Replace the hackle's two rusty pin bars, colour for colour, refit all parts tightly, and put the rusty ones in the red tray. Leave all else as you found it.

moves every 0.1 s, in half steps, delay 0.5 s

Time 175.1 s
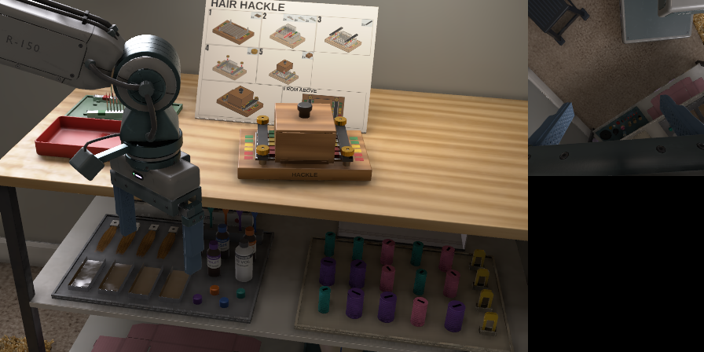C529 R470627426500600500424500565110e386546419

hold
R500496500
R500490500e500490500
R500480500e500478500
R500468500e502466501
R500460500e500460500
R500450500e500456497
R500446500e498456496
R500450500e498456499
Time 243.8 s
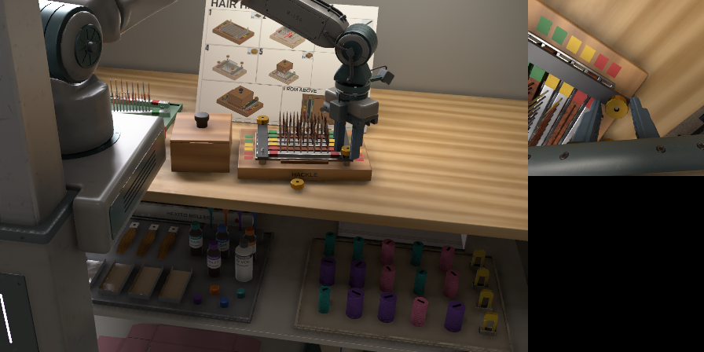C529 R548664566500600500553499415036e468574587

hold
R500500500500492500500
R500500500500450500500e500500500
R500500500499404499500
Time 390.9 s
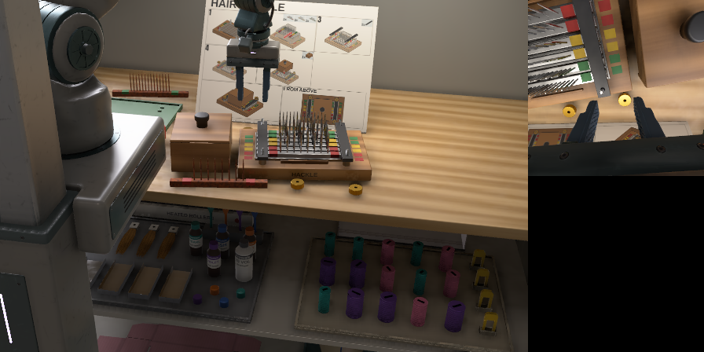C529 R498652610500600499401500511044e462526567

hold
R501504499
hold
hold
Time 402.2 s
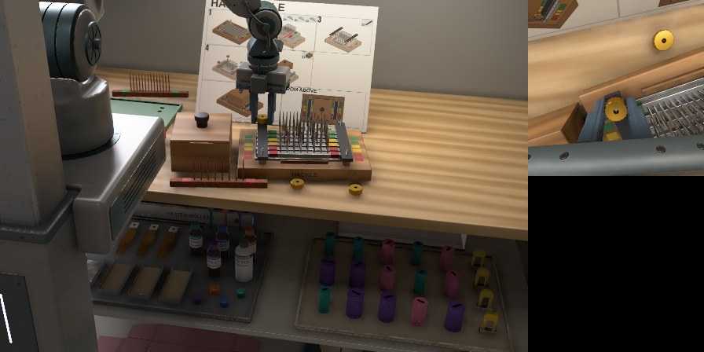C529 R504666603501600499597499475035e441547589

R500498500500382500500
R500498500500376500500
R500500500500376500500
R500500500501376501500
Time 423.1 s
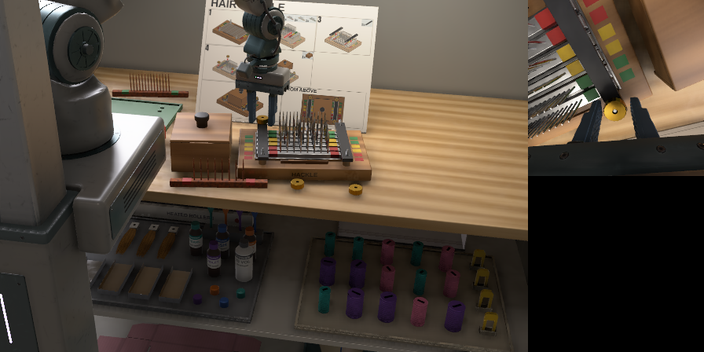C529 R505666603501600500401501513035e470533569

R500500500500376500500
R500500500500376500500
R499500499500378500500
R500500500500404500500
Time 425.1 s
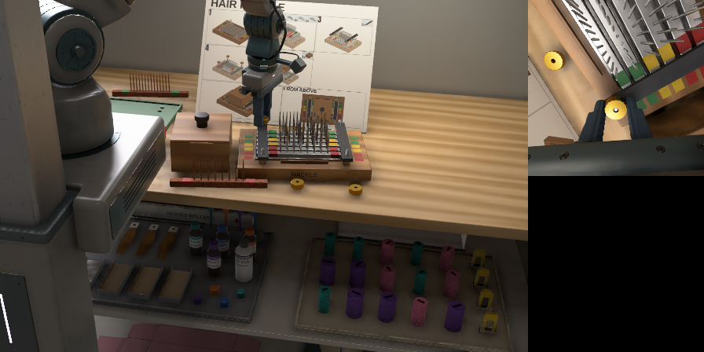C529 R505666604500600499438500421026e479534562

R497500497500618500500
R497500497500618500500
R497500497499620501500
R497500497499620501500
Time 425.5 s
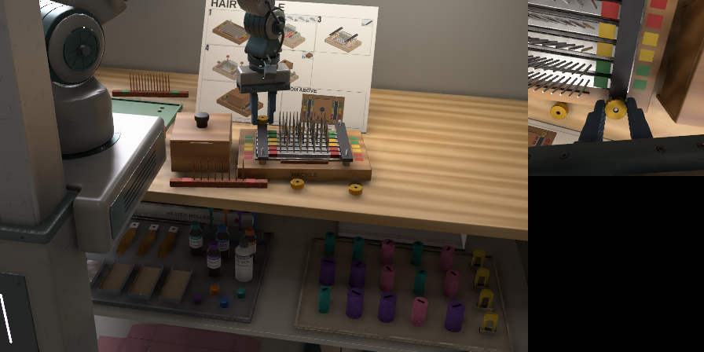C529 R505666604501600500400501496026e471534568

R497500497499620501500
R496500499499618501500
R496500499500618500500
R496500499500620500500e454520531
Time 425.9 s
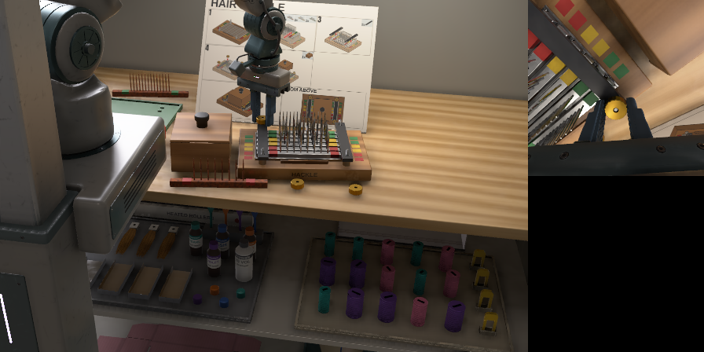C529 R505666604501600500425501566026e465534573

R496500499500620500500
R496500499500620500500
R497500500500618500500
R497500500500618500500
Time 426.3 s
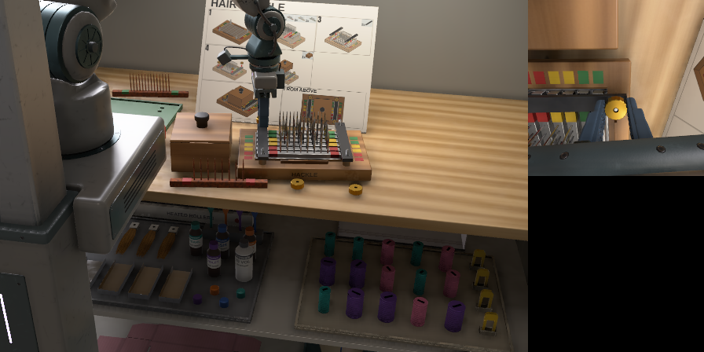C529 R505665603501600500512500599026e456538580

R497500500500620500500
R499500501500620500500
R499500499500620500500
R500500497500622500500e468530519
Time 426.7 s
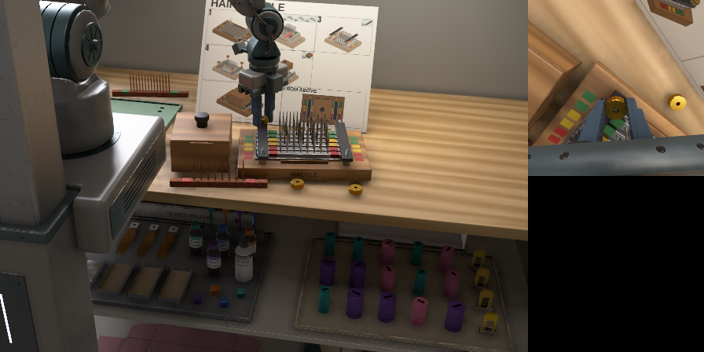C529 R505665603501600499583499555026e447542585

R500500497500622500500
R499500499500596500500
R500500500500552500500
hold
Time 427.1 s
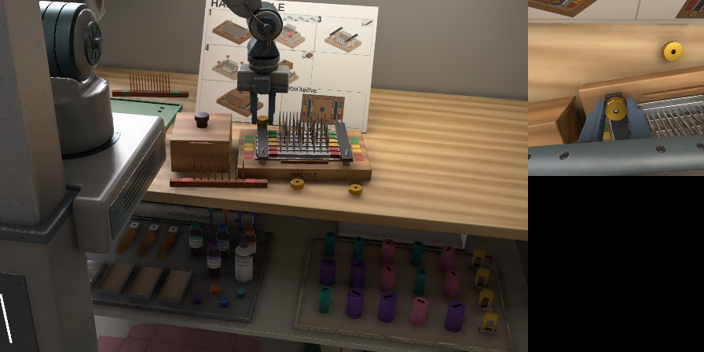C529 R505665604501600500596499473026e441548589

hold
hold
R500500500500500500514
hold
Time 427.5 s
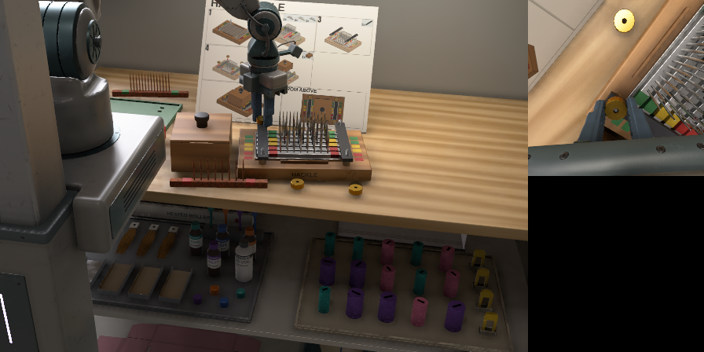C529 R505665604501600500561499421026e436552592

hold
hold
R501492499
R501478499500498500500
R500464500500478500500
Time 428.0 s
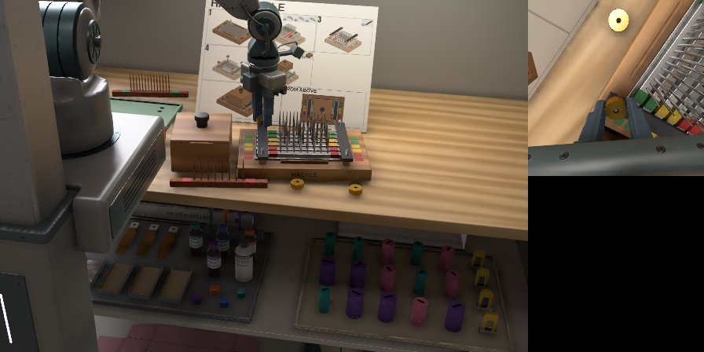C529 R505665604501600500560499420035e436552592

R499458501500444500500
R500454500500420500500e502458480
R500454500500410500500
R501456501500408500500
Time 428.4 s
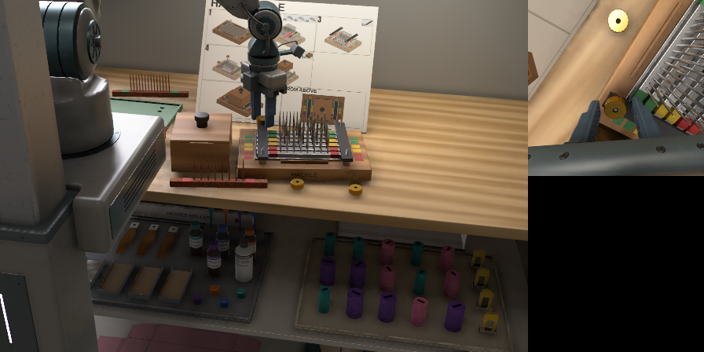C529 R505663604501600500561499420040e436551591

R504460501500406500500
R506468503499406501500
R506476505499408501500
R512484508500408500504
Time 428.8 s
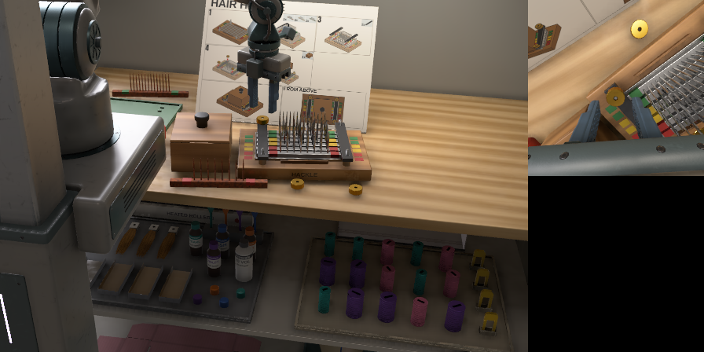C529 R505654604501600500591499459040e436542587

R516490509500408500500
R517500508500408500500
R520508511500408500500
R523516513500408500500e539508493
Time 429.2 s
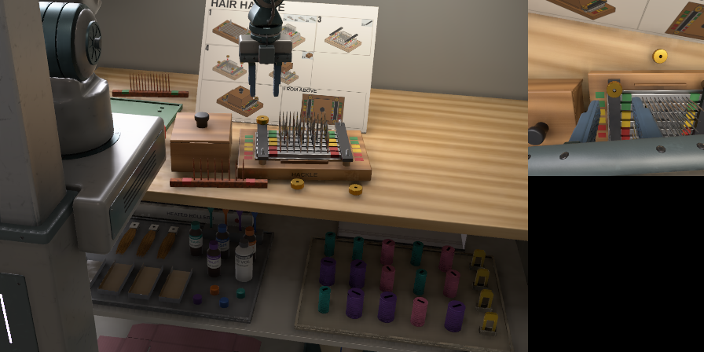C529 R506648604500600499598500518040e439535583

R525524515501408501500e542516496
R526530516501408501500e548520496
R529532516500408500500
R529532516500406500500
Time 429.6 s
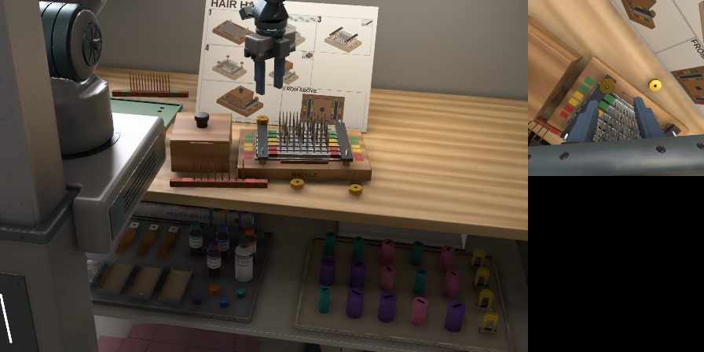C529 R510647606501600499560500580044e448532579

R529534516500406500500
R529532516500408500500
R529532516500408500500
R527532518503408500500
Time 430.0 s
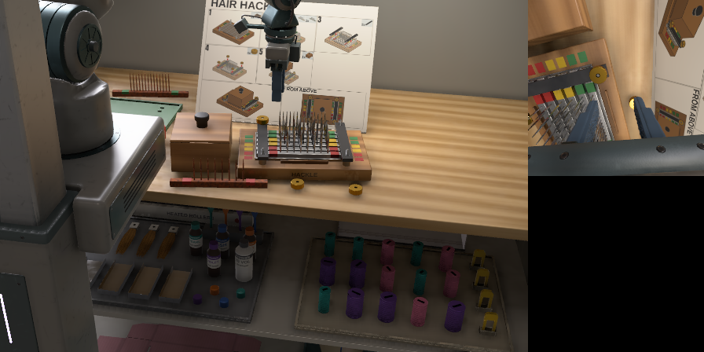C529 R515653609501600499497501600044e457536578

R529534516503408500500
R527530515500416500500
R522524512500432500500
R514516508500454500500
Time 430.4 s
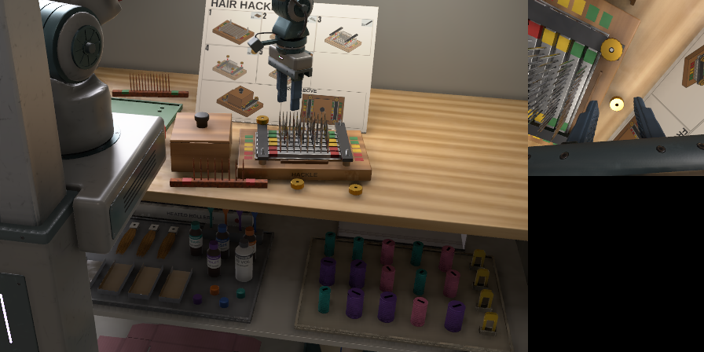C529 R520659612501600499441501581044e465540577

hold
hold
R497498500501500499500
hold
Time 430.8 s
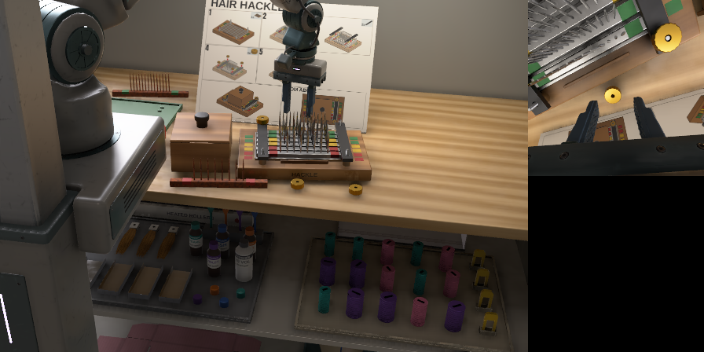C529 R527666616500600499403501526044e477548574

R500500500
hold
R500510500
R500524497
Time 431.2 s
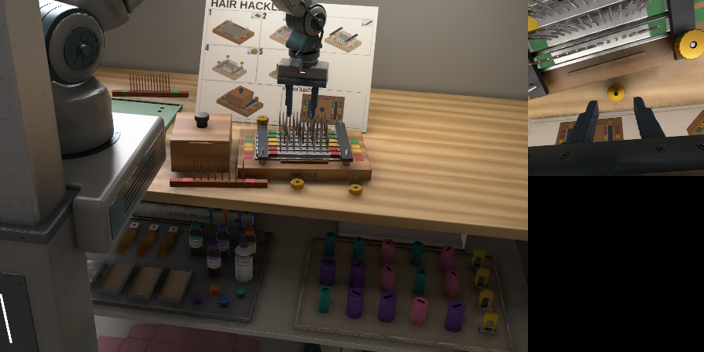C529 R527667616501600499401501517044e478549574

R500538497
R501546499
R500544500
R500530500
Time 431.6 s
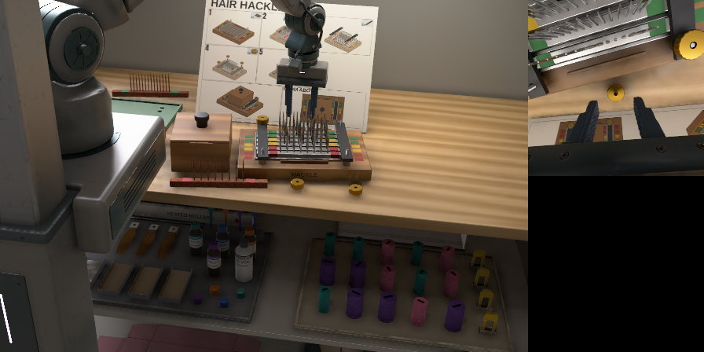C529 R527667616501600500401501516044e478549574

R500516500
hold
hold
R500500500500500500460
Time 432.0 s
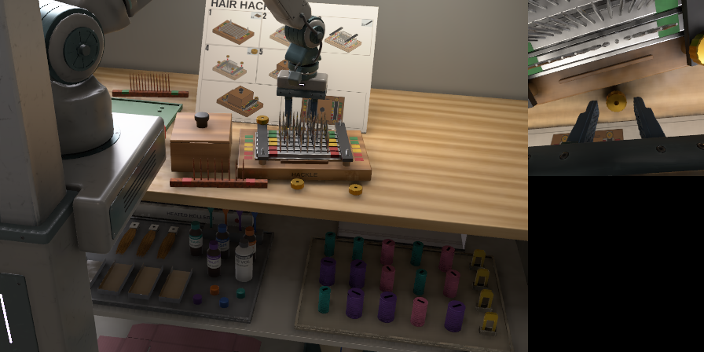C529 R528676616501600499401501516044e480556575

R499500499500500500460
R499500499500500500461
hold
hold
